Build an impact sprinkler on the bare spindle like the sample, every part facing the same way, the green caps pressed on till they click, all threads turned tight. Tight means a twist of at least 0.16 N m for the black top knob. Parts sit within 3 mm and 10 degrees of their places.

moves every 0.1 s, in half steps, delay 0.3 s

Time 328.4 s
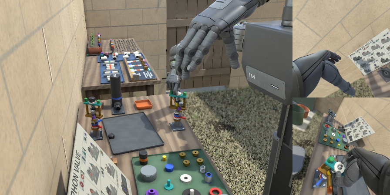C524 R533625536505600500463502407016t514519591i514557592m505538553r491536547l482535543e598562596 L525535353500600500596500529080t513510603i518411604m503410605r489410602l476412586e618515355

Rt500499500i500501500
Rt500498500
Rt499497500i499502500
Rt500496500i499506500m500499503r500500502l500499503
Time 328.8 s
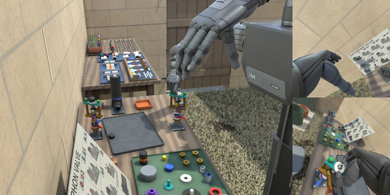C524 R533625536505600500463502407016t514519591i514557592m505538553r491536547l482535543e598562596 L525534353500600500596500529080t513510603i518411604m503410605r489410602l476412586e618515355

Rm500500505r500499503
Rm500500505r500499506l500498505
Rm500500505r500499505l500499503
R502494500m500499504r500500503
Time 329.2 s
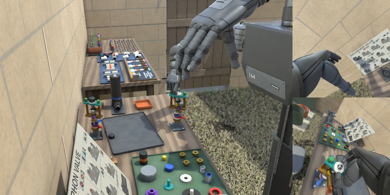C524 R533625536505600500463502407021t513515591i514561592m505537555r491536548l482534544e598562596 L525534353500600500596500529080t513510603i518411604m503410605r489410602l476412586e618515355

R502488500498500502500t500501500m500499503r500500502l501500501
R502480500m500500502r500500502l501500501
R504478499l501500501
R504482499m500500501l500500501
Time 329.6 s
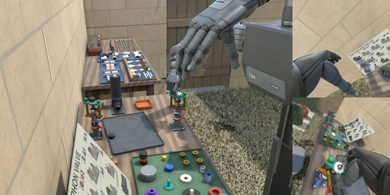C524 R533625536505600500463502407023t514514591i513564592m505537560r492534553l481533548e598562596 L525534353500600500596500529080t513510603i518411604m503410605r489410602l476412586e618515355

Rr500499501l500500502
hold
hold
R502498500
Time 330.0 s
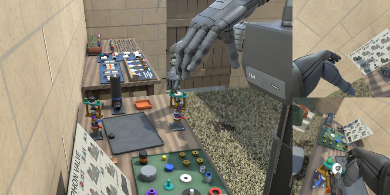C524 R533621536505600499463501407022t514515591i513564592m505537562r492534555l482533549e600562596 L525534353500600500596500529080t513510603i518411604m503410605r489410602l476412586e618515355

hold
Rt500499500i500501501
Rt500496506i500506508m500501510
Rt501487512i502516513m499510528
Rt500479512i503521511m499535540
Rt501479506i506517504m500547531
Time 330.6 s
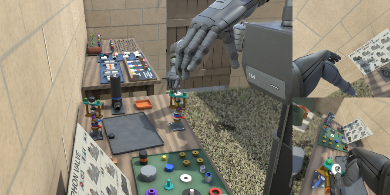C524 R533621536505600499463501407024t514514592i513566594m505536565r492533556l482533550e600562596 L525534353500600500596500529080t513510603i518411604m503410605r489410602l476412586e618515355

Rt499487501i505508500m501542515
Rt499494499i504502499m501524502
hold
hold
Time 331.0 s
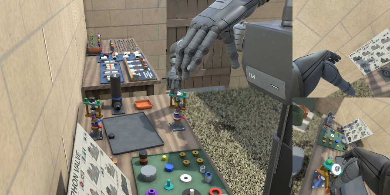C524 R533621536505600499463501407075t514493604i517587605m504574605r492533556l482533550e600562596 L525534353500600500596500529080t513510603i518411604m503410605r489410602l476412586e618515355

R496478499498514500500t499505501i500493501m500494500e510506500
R487458496498530502500t499511501i500487501m500488500e513504498
R458450487498548502500t500515501i500485501m500488500e494502501
R429454478500562502500t500512500i500488500m500489500
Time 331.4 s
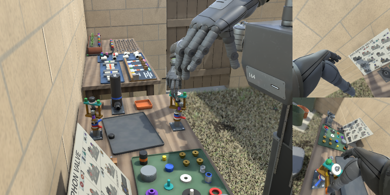C524 R533621536505600499463501407081t513490603i520588604m505589605r492533556l482533550e600562596 L525534353500600500596500529080t513510603i518411604m503410605r489410602l476412586e618515355

R400470469502574502500t500511500i500488500m500488500
R383482462502580502500t500511500i500495500m500488500
R373490458502584502500t500506500i500495500m501495500
R371494458499584504500t500504500i500497500m501496500
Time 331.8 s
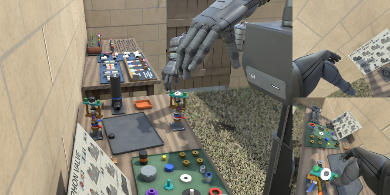C524 R524613534504600498435501424052t513506605i520569605m505572605r492533556l482533550e595561596 L525534353500600500596500529080t513510603i518411604m503410605r489410602l476412586e618515356

R371496458501584504500t500500499i500499500m500499500
R371498458501586504500t500505499i500497499m500496499r500500499l500500499
R371498458501586504500t500501500i500499500m500499500r500501500
R369498457503586505500t500505500i500497500m500497499r500500499e352488414 Le498502500
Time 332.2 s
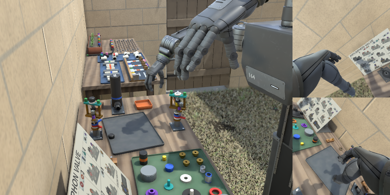C524 R505613528503600497410502455040t513513605i520565605m506565605r492533556l482533550e580560594 L524535353500600500596500529080t513510603i518411604m503410605r489410602l476412586e618515356

R371502458504586503500t500500501i500500501m500501500r500500501
R373508458504586503500l500500501
R383530462504586503500i500501500e377498375
R399558464504586501500t500499500e390494363 Le498498502
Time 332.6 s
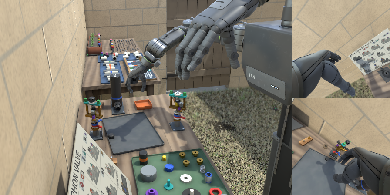C524 R484613522502600497400502501034t513516604i520563605m505563605r492534555l482533550e557559585 L525534353500600500596500529080t513510603i518411604m503410605r489410602l476412586e618515355

R425588473504584501500e404496360 Le500498502
R452610484504584501500r500500499e420504363
R477618494506582503500e437520370
R492622499504580501500e452536376
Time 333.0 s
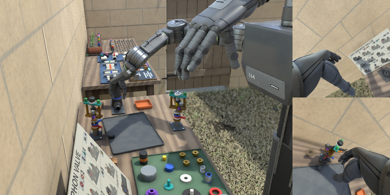C524 R465619515501600497412503547036t513515605i520563605m505564605r492534556l482533550e536558566 L524535353500600500596500529080t513510603i518411604m503410605r489410602l476412586e618515355

R498612502504572501500e466552389
R502598502502564500500e478560403
R502578500502552500500
R504562501502540500500
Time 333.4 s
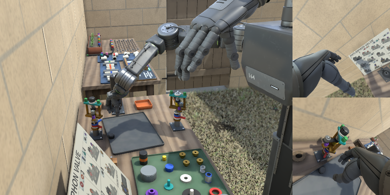C524 R460638514501600498442502581036t512515605i520564605m505564605r492534555l482533550e525559545 L525535353500600500596500529080t513510603i518411604m503410605r489410602l476412586e618515355

R504538501502526500500
hold
hold
hold
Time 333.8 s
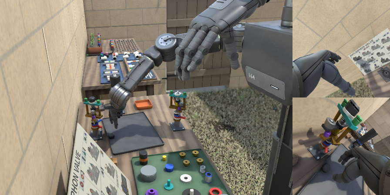C524 R460651514501600499467501595036t512515605i520564605m505564605r492534555l482533550e522569532 L525535353500600500596500529080t513510603i518411604m503410605r489410602l476412586e618515355

hold
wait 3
R502498502
hold
hold
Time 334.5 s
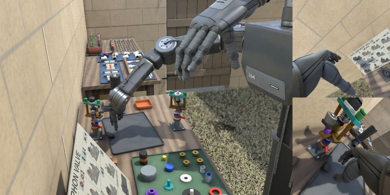C524 R460652514501600500471500596036t512515605i520564605m505564605r492534555l482533550e522571529 L525535353500600500596500529080t513510603i518411604m503410605r489410602l476412586e618515355

R488514500500500502500
R476528498
R472544495500498502500
R476552498
R486548500
R496540501
R502524500
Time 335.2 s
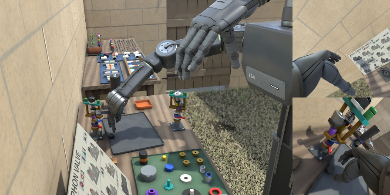C524 R457656514500600500471500596036t512515605i520564605m505564605r492534555l482533550e522575524 L525534353500600500596500529080t513510603i518411604m503410605r489410602l476412586e618515355

R504512503
hold
R504500503
hold
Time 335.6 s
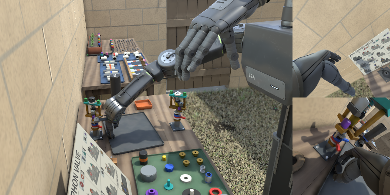C524 R455663513500600500470500596036t512515605i520564605m505564605r492534555l482533550e524583517 L525535353500600500596500529080t513510603i518411604m503410605r489410602l476412586e618515355

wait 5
Rt500506500i500495500m500495500
hold
Ri500495500
Rt500505500i500495500m500495500
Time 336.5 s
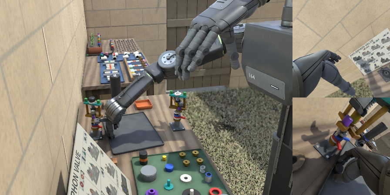C524 R455664513500600500470500595036t512515605i520564605m505564605r492534555l482533550e525583517 L525535353500600500596500529080t513510603i518411604m503410605r489410602l476412586e618515355

Rt500505500i500495500
Rt500502500i500495500m500495500
Rt500504499i500498500m500499500
Rt501511496i499496498m500496498r500500498l501500498
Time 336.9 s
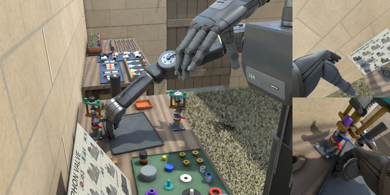C524 R455664513500600500470500595025t513521605i520558605m505559605r492534555l482533550e525583517 L525535353500600500596500529080t513510603i518411604m503410605r489410602l476412586e618515355

Rt502519494i499493497m499494497
Rt502519494i498492497m499492497r500500497
R506492503i499491498l501500498
R506484501t502517495r500500498
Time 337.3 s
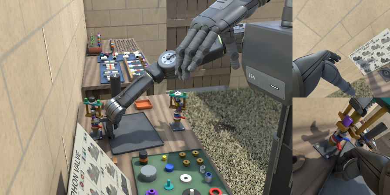C524 R455664513500600500470500595022t512522605i520556606m506557605r492534555l482533550e525583517 L525535353500600500596500529080t513510603i518411604m503410605r489410602l476412586e618515355

R508470499500492500500r500500498l501500498
R513458496500478500500r500500498l500500498
R519446495500458500500e486428579
R528436493500438500500r500500498l500500498e492414594
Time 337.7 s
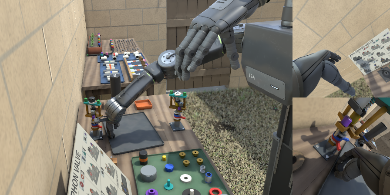C524 R455663513500600500470500595020t513523604i520555605m505557605r492533552l483533547e524582518 L525535353500600500596500529080t513510603i518411604m503410605r489410602l476412586e618515355

R534430490498424500500e501410600
R541428487498418498500
R541430485498416498500
R542430483500414498500t501517495i498491497r500501499l500501499e530452596
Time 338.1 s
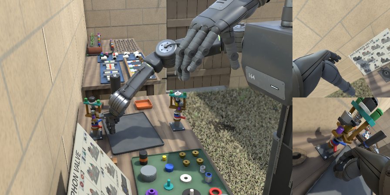C524 R457655512499600500453499588020t513523604i521555605m505557605r492533550l482533545e522572529 L525535353500600500596500529080t513510603i518411604m503410605r489410602l476412586e618515355

R540430482500414500500e536468597
R540428482500414500500e543482595
R538428482500414500500e546482587
R537428484500414500500t502517495m500492497r499501499l500501499e547476579
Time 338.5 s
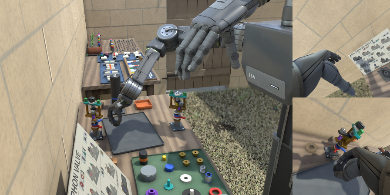C524 R463644510500600500418500557020t513523604i520555605m505557605r492533549l482533544e525560546 L525535353500600500596500529080t513510603i518411604m503410605r489410602l476412586e618515355

R537428484498414500500e544468564
R537428484498414500500
R538428482498414500500
R538428482500414500500r500501499e539484545
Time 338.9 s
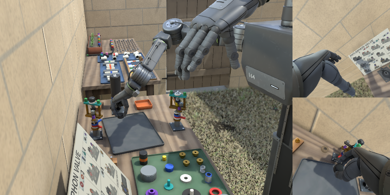C524 R469633507500600500401500513020t512523604i520555605m505557605r492534548l482534543e532556560 L525534353500600500596500529080t513510603i518411604m503410605r489410602l476412586e618515355

R535428484500414500500e532490536
R535428484498414500500e527490529
R533432483498418500500
R531438485498428502500
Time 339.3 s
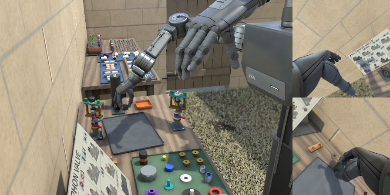C524 R475622504500600500406500466020t512523604i520555605m505557605r491535547l482535543e539551570 L525534353500600500596500529080t513510603i518411604m503410605r489410602l476412586e618515356

R522452488498444502500
R515472493498466500500
R507486497
hold
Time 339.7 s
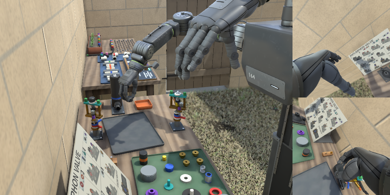C524 R481610501499600500434500425020t512523604i520555605m505557605r491536547l482535543e544550574 L525534353500600500596500529080t513510603i518411604m503410605r489410602l476412586e618515355

hold
hold
hold
B494495500
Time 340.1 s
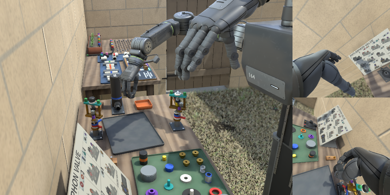C524 R482607500499600499442499418020t512523604i520555605m505557605r491536547l482535543e544550574 L525535353500600500596500529080t513510603i518411604m503410605r489410602l476412586e618515355

B485486500
B474476500
B466468500
B459462499
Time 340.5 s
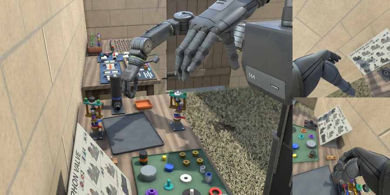C524 R483608501500600500442500418020t512523604i520555605m505557605r491536547l482535543e545550575 L525535353501600501596499529080t513510603i518411604m503410605r489410602l476412586e619515356

B455458499
B455458500
B458461500
B464466500
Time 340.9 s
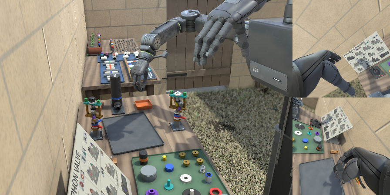C524 R494607520500600499442499418020t512523604i520555605m505557605r491536547l482535543e555550592 L536534373500600500596500529080t513510603i518411604m503410605r489410602l476412586e629515372

B471473500
B481482500
B491492499
hold
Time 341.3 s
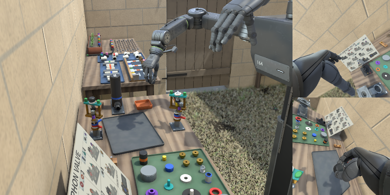C524 R506607541500600499442499418020t512523604i520555605m505557605r491536547l482535543e566550612 L548534394500600500596500529080t513510603i518411604m503410605r489410602l476412586e640515393

hold
hold
hold
hold
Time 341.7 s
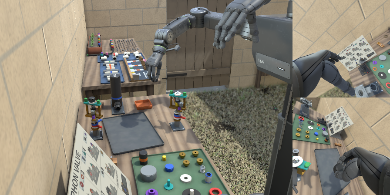C524 R508607545500600499442499419020t512523604i520555605m505557605r491536547l482535543e570550618 L550534398500600500596500529080t513510603i518411604m503410605r489410602l476412586e643515400

hold
hold
hold
Rt503517495m500491497
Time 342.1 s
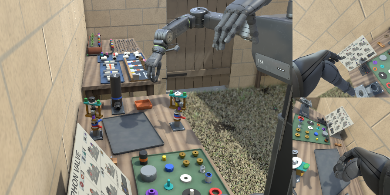C524 R508607545500600499442499419020t512523604i520555605m505557605r491536547l482535543e570550619 L550534397500600500596500529080t513510603i518411604m503410605r489410602l476412586e644515399

hold
hold
hold
R513500496500476500500
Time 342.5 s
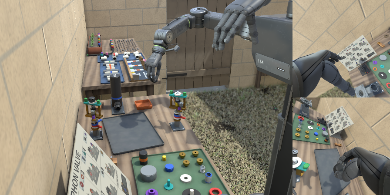C524 R508607544500600499442499418020t512523604i520555605m505557605r491536547l482535543e570550618 L549535397500600500596500529080t513510603i518411604m503410605r489410602l476412586e643515399

R522504490500450500500
R529506485500430500500
R533508483500424500500
R535506484500422500500
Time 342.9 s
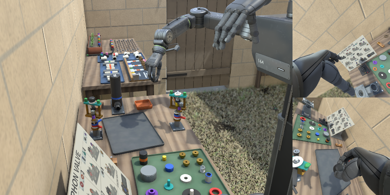C524 R509607544500600500447499415020t513523604i520555605m505556605r491536547l482535543e570550618 L550534397500600500596500529080t513510603i518411604m503410605r489410602l476412586e643515399

R535506484500420500500
R535506484500420500500e468508464
R535506484500420500500e468504462
R535506484500420500500
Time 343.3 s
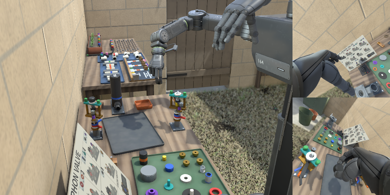C524 R513609542500600500486500401020t513523604i520555605m505556605r491536547l482535543e567553616 L550535397500600500596500529080t513510603i518411604m503410605r489410602l476412586e643515399

R533506483500420500500
R533506483500420500500
R535508484500422500500e468504452
R535508486498422500500e468488448
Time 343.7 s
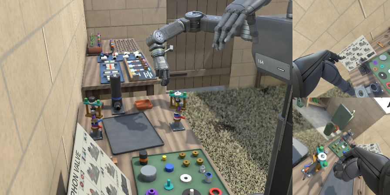C524 R519610539500600500531501405020t513523604i520555605m505556605r491536547l482535543e563554611 L550535397500600500596500529080t513510603i518411604m503410605r489410602l476412586e643515399

R535508486500422500500e468468440
R535506484500422498500e467450429
R533506483500422500500e468430415
R533506483500422500500t501517495e474414404
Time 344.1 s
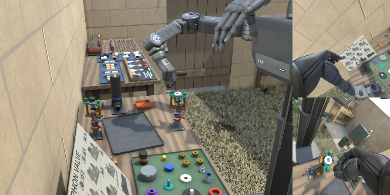C524 R524612536500600500568500427020t513523604i520555605m505556605r491536547l482535543e558555604 L550535397500600500596500529080t513510603i518411604m503410605r489410602l476412586e643515399

R533506487500422500500e481408395
R533504487500422500500e489414388
R532504489500426500500e494428391
R523502494502446500500e499452421
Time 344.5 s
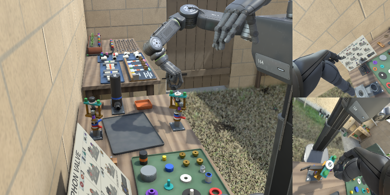C524 R529613533500600499593500464020t513523604i520555605m505556605r491536547l482535543e553545592 L550535397500600500596500529080t513510603i518411604m503410605r489410602l476412586e643515399

hold
R506500501
hold
hold
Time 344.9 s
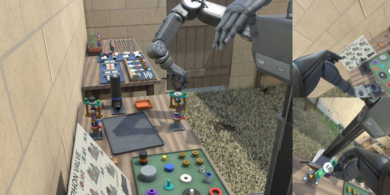C524 R534614531500600500600500501020t512523604i520555605m505556605r491536547l482535543e552532576 L550535397500600500596500529080t513510603i518411604m503410605r489410602l476412586e644515399

hold
hold
hold
R502500500
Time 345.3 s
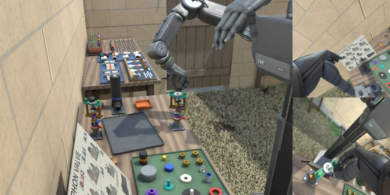C524 R534614531500600500600500503020t512523604i520555605m505556605r491536547l482535543e552531574 L550535397500600500596500529080t513510603i518411604m503410605r489410602l476412586e644515399

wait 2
R500500510498500500500
R501502520498500502500
R501504529496500501500
R501504533e502512533
